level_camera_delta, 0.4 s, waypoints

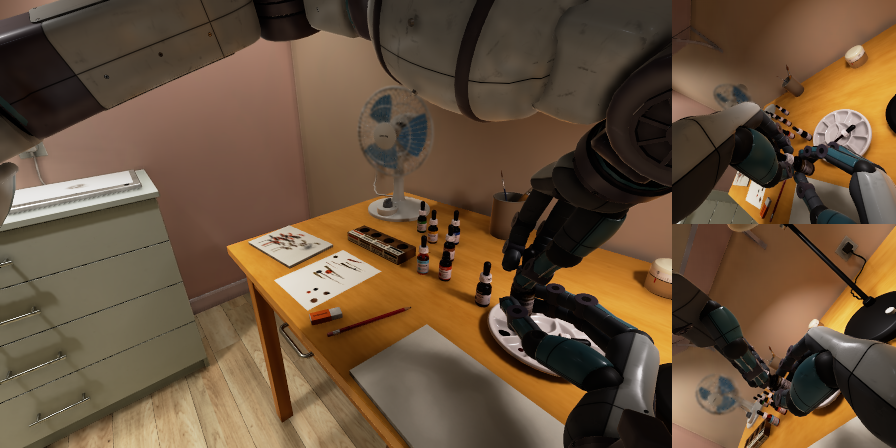R 224 266 315, -25 0 97, 97 0 25, 19, tips 21 37 153, 33 76 155, 9 76 154. L 215 216 325, -23 95 22, -34 14 -93, 9, tips 22 -41 154, 34 -74 156, 9 -67 153. Base. Camera 410, -3 40 91, 100 7 0

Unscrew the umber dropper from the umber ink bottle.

R500500500500500500485t504532489i498484495m499485494 L500500500500504500502t500501500i500499500m500499500 B500500500
